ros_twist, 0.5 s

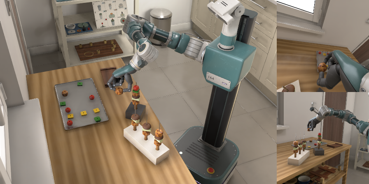R 561 -251 959, 31 12 -94, 54 -84 7, 16, tips 17 25 106, 17 67 108, 6 44 66, -10 41 59, -22 40 53. Base. Camera 1335 469 1820, -61 -48 -63, -63 77 2

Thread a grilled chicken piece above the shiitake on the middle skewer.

twist: {linear: {x: 0.006, y: 0.221, z: 0.066}, angular: {x: 0.03, y: -0.01, z: -0.05}}
gripper: {position: 0.013}
thumb: {thumb_x: 0.000, thumb_y: 0.000, thumb_z: 0.000}
index: {index_x: 0.000, index_y: 0.000, index_z: 0.000}
middle: {middle_x: 0.000, middle_y: 0.000, middle_z: 0.000}
ring: {ring_x: 0.000, ring_y: 0.000, ring_z: 0.000}
little: {little_x: 0.000, little_y: 0.000, little_z: 0.000}
cmd_vel: {linear: {x: 0.000, y: 0.000}, angular: {z: 0.000}}
